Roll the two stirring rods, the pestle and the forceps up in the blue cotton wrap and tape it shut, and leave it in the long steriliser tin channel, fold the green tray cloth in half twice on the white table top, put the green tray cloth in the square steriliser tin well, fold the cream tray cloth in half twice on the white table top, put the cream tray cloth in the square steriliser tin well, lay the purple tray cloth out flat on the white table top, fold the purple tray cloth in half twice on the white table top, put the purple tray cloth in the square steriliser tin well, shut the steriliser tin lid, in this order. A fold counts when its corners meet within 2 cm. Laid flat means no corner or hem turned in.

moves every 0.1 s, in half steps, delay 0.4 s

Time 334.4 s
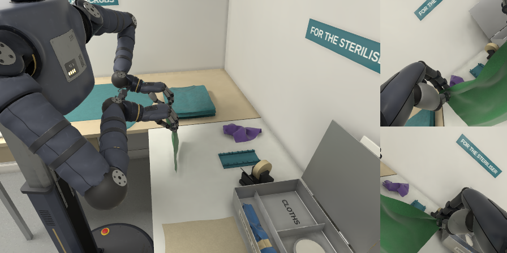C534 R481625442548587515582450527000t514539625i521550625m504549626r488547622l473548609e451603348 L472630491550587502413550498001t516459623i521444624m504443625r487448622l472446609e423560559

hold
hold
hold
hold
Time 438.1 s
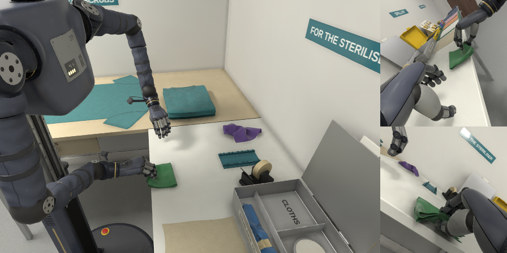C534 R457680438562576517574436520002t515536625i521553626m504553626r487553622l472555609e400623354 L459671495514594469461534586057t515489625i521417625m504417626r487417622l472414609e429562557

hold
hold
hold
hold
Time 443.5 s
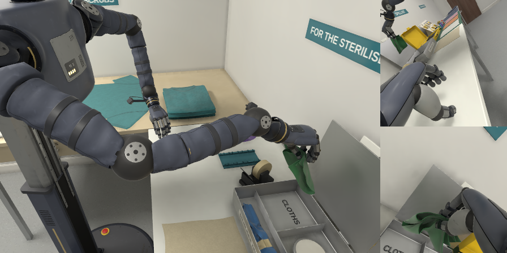C534 R580618395538592507591462516001t515534626i521549625m504551627r487547622l472549609e469582349 L459671495514594469461534586057t515489625i521417625m504417626r487417622l472414609e429562557

hold
hold
hold
hold
hold
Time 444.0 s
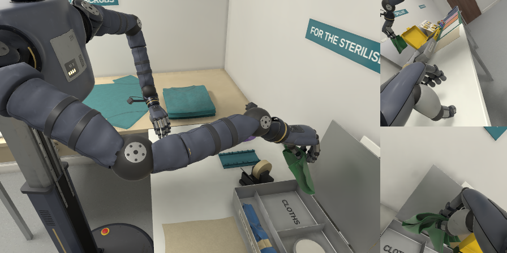C534 R580618395537593507591462516001t515534626i521549625m504551627r487547622l472549609e469582349 L459671495514594469461534586057t515489625i521417625m504417626r487417622l472414609e429562557

hold
hold
hold
R500502500
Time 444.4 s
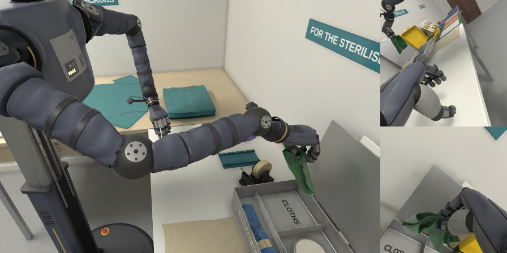C534 R580618395537593507591462516001t515534626i521549625m504551627r487547622l472549609e469581349 L459671495514594469461534586057t515489625i521417625m504417626r487417622l472414609e429562557

R500506500 L500498500
R498510500e502508496 Le496500504
R498516500e502516496 Le493502507
R500522498e500522498 Le489504507
R500526498e500526500 Le485504510
R500530500e500532500 Le481508510
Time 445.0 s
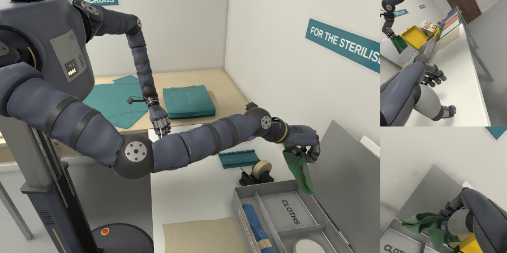C534 R580619395537593507591462516001t515534626i521549625m504551627r487547622l472549609e469582350 L459671495514594469461534586057t515489625i521417625m504417626r487417622l472414609e429562557

R500534500e500536500 L498498500e477508510
R500536500e500538500 Le475510511
R500540500e500540500 Le473512509
R500540500e500540500 Le471514509
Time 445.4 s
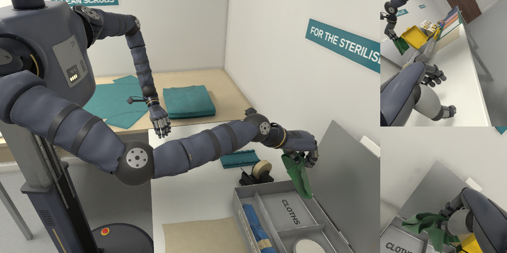C534 R580624395537593507591462516001t515534626i521549625m504551627r487547622l472549609e470586349 L459671495514594469461534586057t515489625i521417625m504417626r487417622l472414609e427563559

R500540500e500540500 Le469516507
R500540500e500540500 Le466516505
R500538500e500540500 L500500500e466518505
R500536500e500538498 Le464520504
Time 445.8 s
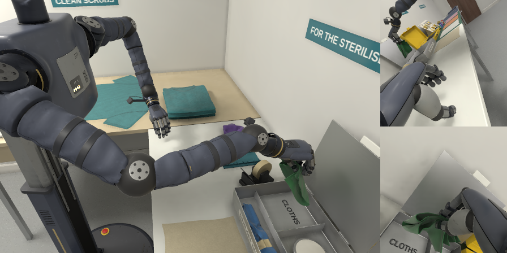C534 R580632395537593507591462516001t515534626i521549625m504551627r487547622l472549609e470595349 L459671495514594469461534586057t515489625i521417625m504417626r487417622l472414609e421565561

R500532500e500536498 Le468520503
R500528498e500530498 L500500500e474516501
R500522498e500524500 Le480514500
R498518500e500518500 Le486510499
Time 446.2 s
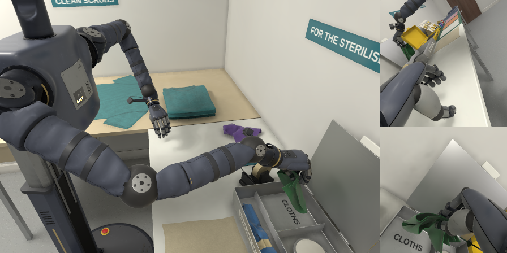C534 R580641395537593507591462516001t515534626i521549625m504551627r487547622l472549609e470604349 L459671495514594469461534586057t515489625i521417625m504417626r487417622l472414609e414569562

R498514500e500514500
R500508498 L500502500
hold
hold
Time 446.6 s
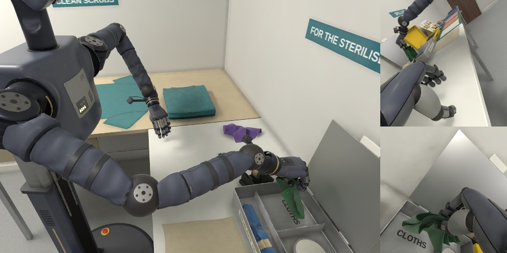C534 R580648395537593507591462516001t515534626i521549625m504551627r487547622l472549609e470610349 L459671495514594469461534586057t515489625i521417625m504417626r487417622l472414609e408572563

hold
hold
hold
hold
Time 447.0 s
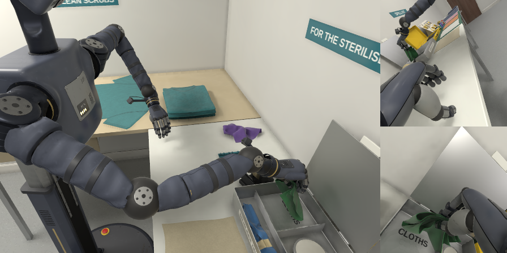C534 R580649395537593507591462516001t515534626i521549625m504551627r487547622l472549609e470612349 L459671495514594469461534586057t515489625i521417625m504417626r487417622l472414609e406573563

R504510500
R508520497
R510524497
R510524497
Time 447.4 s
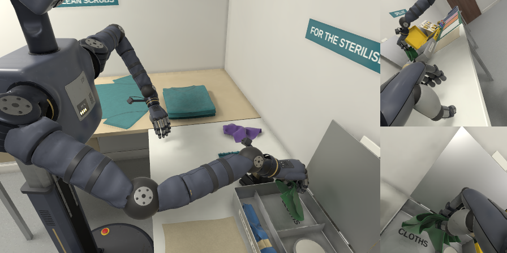C534 R580650395537593507591462516001t515534626i521549625m504551627r487547622l472549609e470612349 L459671495514594469461534586057t515489625i521417625m504417626r487417622l472414609e407573563

R506526495
R502526496498500498500
R496528496500500498500
R492526499502500498500
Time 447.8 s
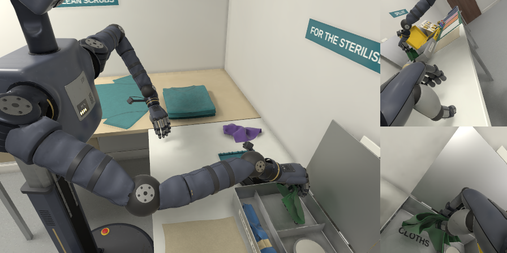C534 R582654394537593507591463516001t515534626i521549625m504551627r487547622l472549609e470612351 L459671495514594469461534586057t515489625i521417625m504417626r487417622l472414609e407573563

R490526497500502496500
R488524497500500496500
R486526497
R486524497502500498500
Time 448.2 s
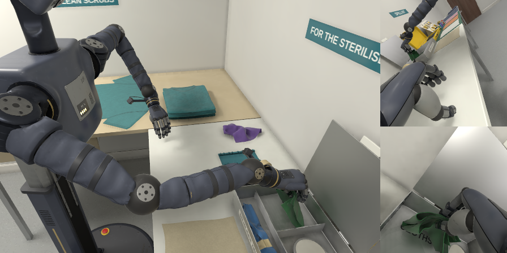C534 R582660394538592507591462516001t515534626i521549625m504551627r487547622l472549609e470614353 L459671495514594469461534586057t515489625i521417625m504417626r487417622l472414609e407573563

R486524499
R486524499500500498500
R486522499500500496500
R488518499
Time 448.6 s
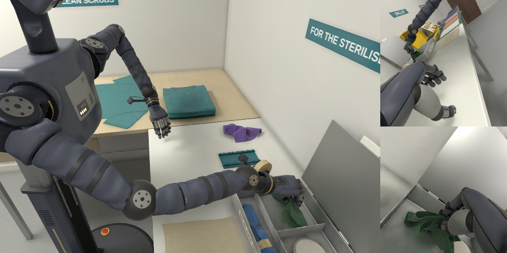C534 R579665393540592507590460516001t515534626i521550625m504551627r487547622l472549609e467618352 L459671495514594469461534586057t515489625i521417625m504417626r487417622l472414609e407573563

R494512499
hold
R500500500
hold
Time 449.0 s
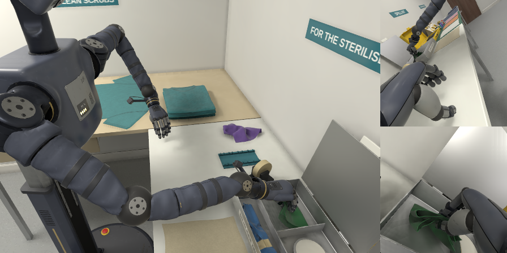C534 R576670393542591507589458516001t515535626i521550625m504551627r487547622l472549609e463622352 L459671495514594469461534586057t515489625i521417625m504417626r487417622l472414609e407573563

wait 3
R496504500500500502500
R492508503499500506500
R490510503499500506500
R490508503499500506500
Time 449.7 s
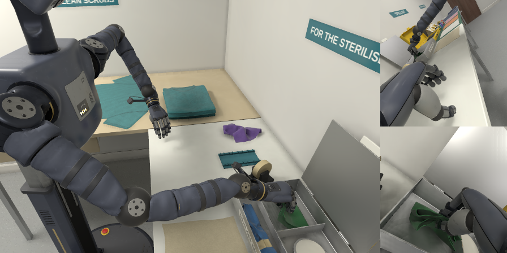C534 R576671393542591507589458516001t515535626i521550625m504551627r487547622l472549609e463623352 L459671495514594469461534586057t515489625i521417625m504417626r487417622l472414609e407573563

R490510501499500508500
R490508503499500506500
R492508503499500506500
R492508503499500506500
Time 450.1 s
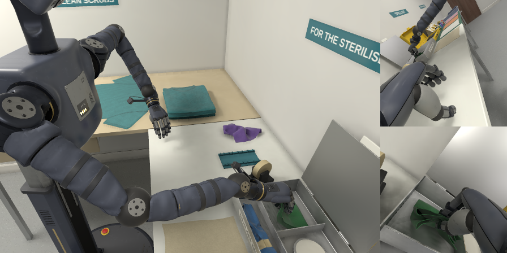C534 R574673394539592506591461516001t515535626i521550625m504551627r487547622l472549609e463623352 L459671495514594469461534586057t515489625i521417625m504417626r487417622l472414609e407573563

R494508503499500506500
R492508503501500506500
R496504500500500504500
hold
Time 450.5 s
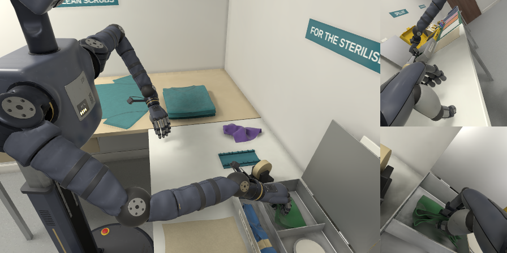C534 R572675394534594505593466516001t515535626i521550625m504551627r487547622l472549609e463623352 L459671495514594469461534586057t515489625i521417625m504417626r487417622l472414609e407573563

hold
hold
Rt501515496i500495499m500498498r500501500l500501500
R502500502t501507497i500505501m500504499r500508500l499505500
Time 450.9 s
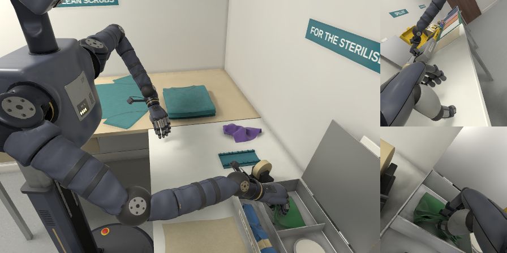C534 R571676394530595505594469516001t515535626i521550625m504551627r487547622l472549609e463623352 L459671495514594469461534586057t515489625i521417625m504417626r487417622l472414609e407573563

Rt500498498i500511500m499512499r500514500l499514501
R502498500t500493499i499511500m500512500l500514500
Rt500491499i500513499m500510499r501508499l501508500
R502498500t500494500i500506499m500504500r500506500l501506499
Rt500498500
Ri500499500
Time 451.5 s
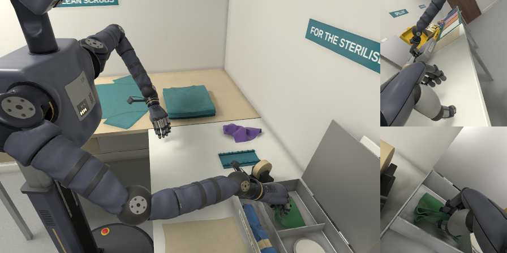C534 R571676395530595505594469517003t515537625i521555626m504556626r487554622l471555610e463623352 L459671495514594469461534586057t515489625i521417625m504417626r487417622l472414609e407573563

hold
hold
hold
R498490498500500498500t500496500i500504500m500505500r500505500l500505500e501498488
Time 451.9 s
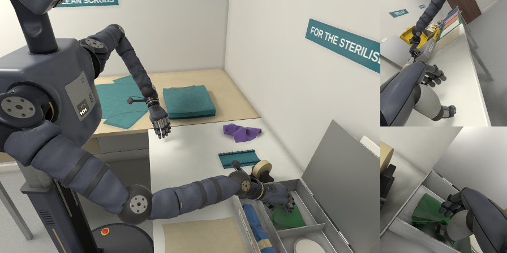C534 R572676395530595505594469516022t515529624i521565625m504565625r488564622l472566609e464622353 L459671495514594469461534586057t515489625i521417625m504417626r487417622l472414609e407573563

R494478499500500496500
R488470497502500496500t500496500i500504500m500504500
R479468496502500498500
R473462493500500498500
R467460493500500498500
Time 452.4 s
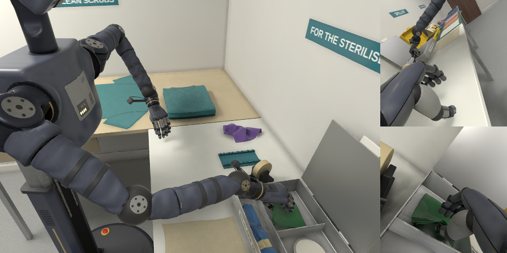C534 R571675395531595505594469516022t515528624i521565625m504566625r487565622l472568609e464622352 L459671495514594469461534586057t515489625i521417625m504417626r487417622l472414609e407573563

R469470495
R476478496
R488488497
hold
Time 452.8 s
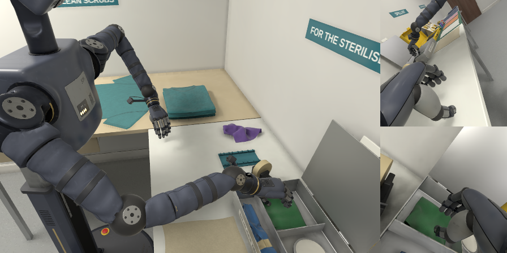C534 R567668394533594505593466516030t515524624i521569625m504570625r487569622l472571609e461624345 L459671495514594469461534586057t515489625i521417625m504417626r487417622l472414609e406573563

hold
R500500500
hold
R504504498t500505500i500495500m500495500r500494500l500495500
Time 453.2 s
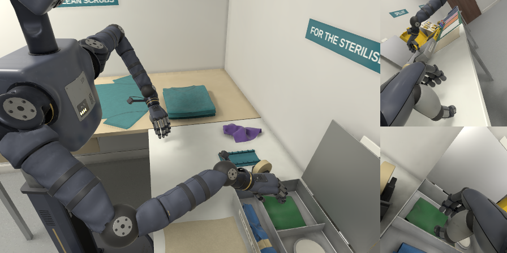C534 R562663393534594505592466516030t515524624i521569625m504570625r487569622l472572609e457625340 L459671495514594469461534586057t515489625i521417625m504417626r487417622l472414609e406573563

R514512497500500504500
R520518498499500506500t500505500i500495500m500495500r500494500l500495500
R524522498499500506500t500505500i500495500m500494500r500494500l500495500
R526524495499500506500i500495500m500495500r500494500l500495500
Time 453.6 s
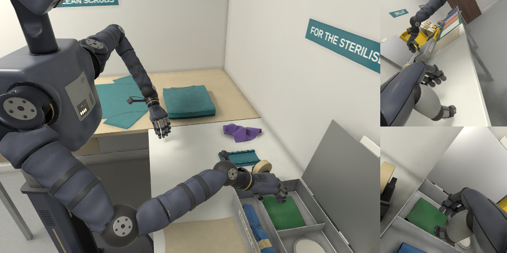C534 R562663393534594505593466516030t515524624i521569625m504569625r487569622l472571609e458624340 L459671495514594469461534586057t515489625i521417625m504417626r487417622l472414609e406573563

R526524495499500506500t500504500i500495500m500494500r500495500l500495500
R522522496499500506500t500504500i500495500m500495500l500495500
R516522496t500504500
R512522497t500503499i500498499m500499499
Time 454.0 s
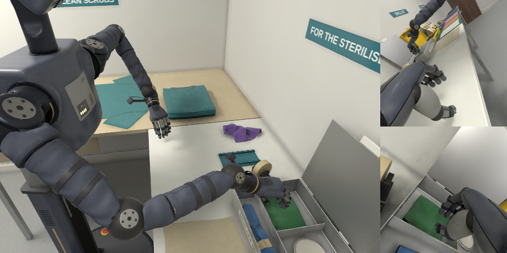C534 R567667392529595505594470516016t515531624i521562626m504562626r487561622l472565609e461623343 L459671495514594469461534586057t515489625i521417625m504417626r487417622l472414609e406573563

R506522499500500500500t501507498i500496499m500498499
R502520498t500501500i500499500m500499500
R502520500i500500501m500500501
R502520500m500501500
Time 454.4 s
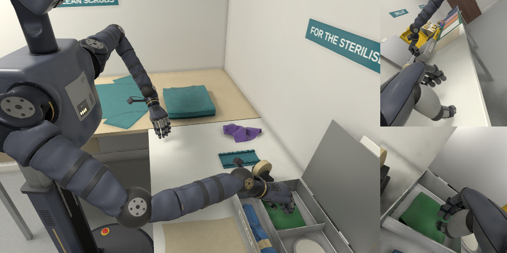C534 R571672391526596504595474517006t515535624i521557626m504557626r487557622l472559609e464620348 L459671495514594469461534586057t515489625i521417625m504417626r487417622l472414609e406573563

R502518500
R502518498
R500518498
R500514500
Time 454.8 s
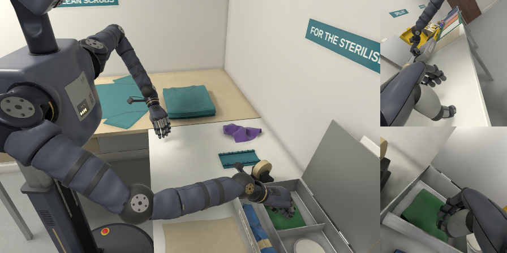C534 R572677391526597504595474517004t515537624i521556626m504556626r487557622l472559609e465620351 L459671495514594469461534586057t515489625i521417625m504417626r487417622l472414609e406573563

hold
hold
hold
hold
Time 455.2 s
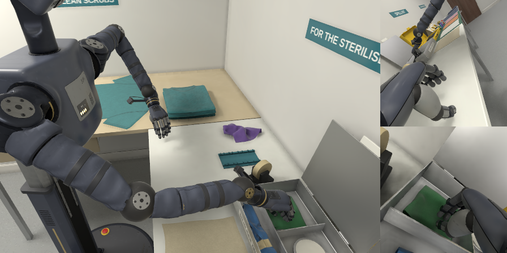C534 R572681391526597504595474517004t515537624i521556626m504557625r487557622l472559609e465621354 L459671495514594469461534586057t515489625i521417625m504417626r487417622l472414609e406573563

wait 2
R504502500
R508504501
R510504503
R510502503 L500500500
R510502501
R510502501t500499501
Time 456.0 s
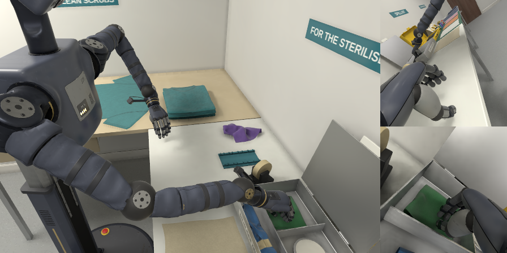C534 R573681391526597504595474517004t515537624i521556626m504557625r487557622l472559609e466621355 L459671495514594469461534586057t515489625i521417625m504417626r487417622l472414609e406573563

R510502501
R510502501
hold
hold
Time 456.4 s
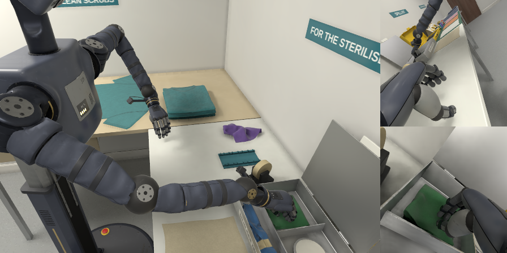C534 R575681391526597504595474517003t515538624i521556626m504557625r487557622l472559609e467619358 L459671495514594469461534586057t515489625i521417625m504417626r487417622l472414609e406573563

hold
R498490500t500494500i500504499m500503500r500503500l500504500
R496476500t500484500i500512499m500512500r500511500l500510500
R496462502t500478500i500517500m500517501r500518500l500517500e499496468
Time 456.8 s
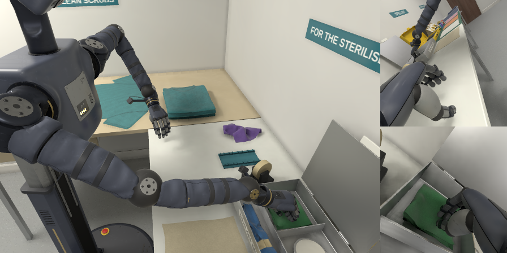C534 R576681392526597504595474517003t515538625i521556626m504557625r487557622l472559609e469617361 L459671495514594469461534586057t515489625i521417625m504417626r487417622l472414609e406573563

R492454501t500476500i500523501m500520501r500521500l501522501
R480446502t500475500i500527501m500521501r500525500l499525499
R466444503t500475500i500528500m500524501r501522501l500521496
R458442502t501480499i500524498m500527499r500522500l501516494
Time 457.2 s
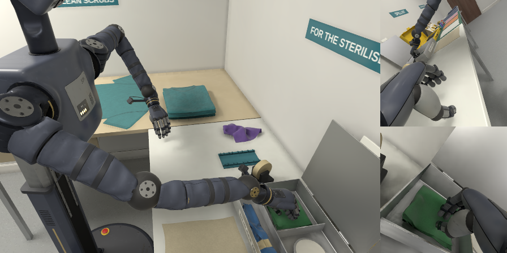C534 R576679392526597504595474517013t515532625i521560625m504560625r487561622l472563609e468618358 L459671495514594469461534586057t515489625i521417625m504417626r487417622l472414609e406573563

R450444501500500502500t500486498r500514499l500512494
R437452496500500504500r500510499
R427464493499500506500r500505499l499506497
R425476492499500506500e471504449
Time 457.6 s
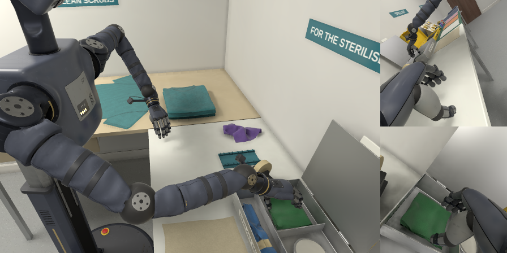C534 R572668393526596504595474517073t515502625i521592627m504587627r487590623l471592608e466618348 L459671495514594469461534586057t515489625i521417625m504417626r487417622l472414609e406573563

R431482493499500506500
R445488494501498506500
R463492496501498506500
R484496498
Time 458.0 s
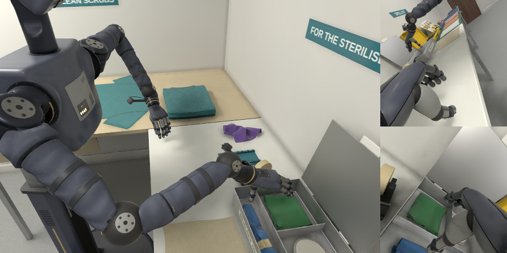C534 R558657392524597503596475516096t515488623i521606624m504606625r488606622l472603603e460620336 L459671495514594469461534586057t515489625i521417625m504417626r487417622l472414609e406573563

hold
hold
hold
hold
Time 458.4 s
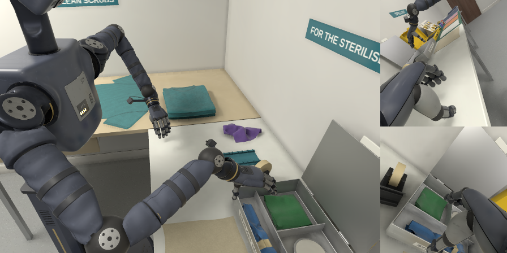C534 R546654391521598503596479517096t515488623i521606624m504606625r488607622l472604602e454621329 L459671495514594469461534586057t515489625i521417625m504417626r487417622l472414609e406573563

hold
R500502500e498496500 L500502500e506498499
Re496492502 Le512494501
Re496488502 Le516490500
Re494486503 Le520488500
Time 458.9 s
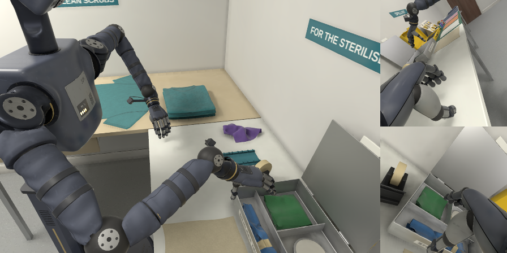C534 R546654391520598503596479517096t515488623i521606624m504606625r488607622l472604602e454620329 L459671495514594469461534586057t515489625i521417625m504417626r487417622l472414609e406573563

R498502500e494482505 Le526486499
Re492478505 Le532484497
Re493476507 Le534482497
Re493476507 Le536482494
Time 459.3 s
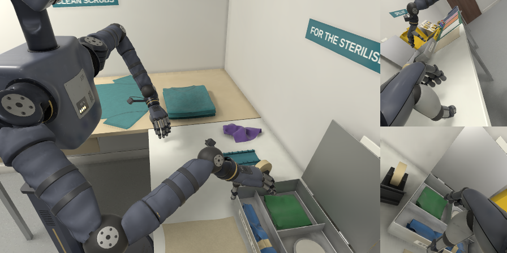C534 R546654391520598503596479517096t515488623i521606624m504606625r488607622l472604602e454619329 L459671495514594469461534586057t515489625i521417625m504417626r487417622l472414609e409572563

Re493476509 Le534484495
Re493474509 Le531484493
Re493472509 Le531486491
Re493472511 Le531486491
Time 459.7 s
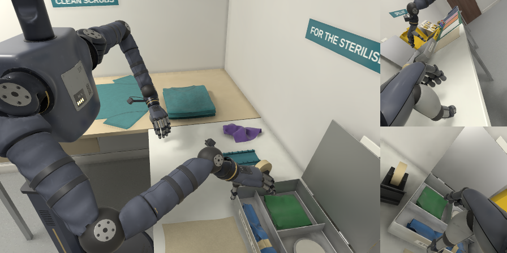C534 R546654391520598503596479517096t515488623i521606624m504606625r488607622l472604602e453614330 L459671495514594469461534586057t515489625i521417625m504417626r487417622l472414609e415569562

R500500500e493472511 Le527488489
Re495472511 Le525490489
Re495476511 Le521490490
Re495480509 Le515492490
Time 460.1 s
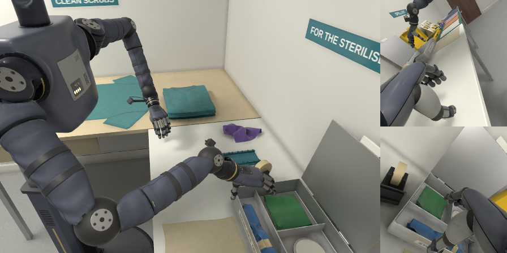C534 R545654391520598503596480517096t515488623i521606624m504606625r488607622l472604602e451608332 L459671495514594469461534586057t515489625i521417625m504417626r487417622l472414609e422565561

R500498500e497484506 L500498500e511494493
Re496488504 Le508494495
L498498500
Re498494502 Le502498498
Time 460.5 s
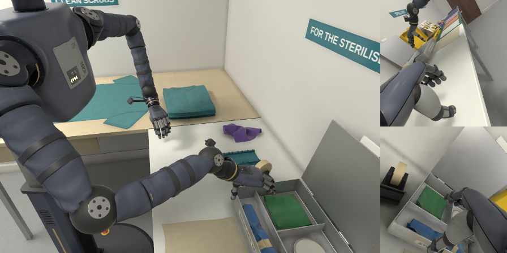C534 R546654391520598503596480517096t515488623i521606624m504606625r488607622l472604602e450602334 L459671495514594469461534586057t515489625i521417625m504417626r487417622l472414609e428563558

hold
hold
hold
hold
